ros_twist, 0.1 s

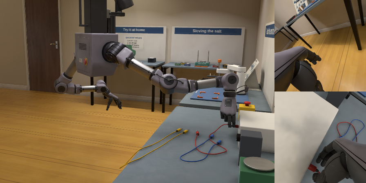R 444 -736 845, 37 19 -91, -72 -56 -41, 24, tips 14 27 125, 22 66 125, 5 67 125, -11 40 65, -27 38 59. L 299 334 688, 0 0 -100, -100 1 0, 96, tips 15 12 123, 26 -105 124, 5 -106 125, -16 -106 122, -40 -102 103. Base. Camera -749 -1718 1301, 51 83 -20, 85 -52 2

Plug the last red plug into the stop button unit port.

right_twist: {linear: {x: -0.018, y: 0.021, z: 0.044}, angular: {x: -0.06, y: 0.00, z: 0.37}}
right_gripper: {position: 0.024}
right_thumb: {thumb_x: 0.000, thumb_y: 0.000, thumb_z: 0.000}
right_index: {index_x: 0.000, index_y: 0.000, index_z: 0.000}
right_middle: {middle_x: 0.000, middle_y: 0.000, middle_z: 0.000}
right_ring: {ring_x: 0.000, ring_y: 0.000, ring_z: 0.000}
right_little: {little_x: 0.000, little_y: 0.000, little_z: 0.000}
left_twist: {linear: {x: 0.000, y: 0.000, z: 0.000}, angular: {x: 0.00, y: 0.00, z: 0.00}}
left_gripper: {position: 0.096}
left_thumb: {thumb_x: 0.000, thumb_y: 0.000, thumb_z: 0.000}
left_index: {index_x: 0.000, index_y: 0.000, index_z: 0.000}
left_middle: {middle_x: 0.000, middle_y: 0.000, middle_z: 0.000}
left_ring: {ring_x: 0.000, ring_y: 0.000, ring_z: 0.000}
left_little: {little_x: 0.000, little_y: 0.000, little_z: 0.000}
cmd_vel: {linear: {x: 0.000, y: 0.000}, angular: {z: 0.00}}
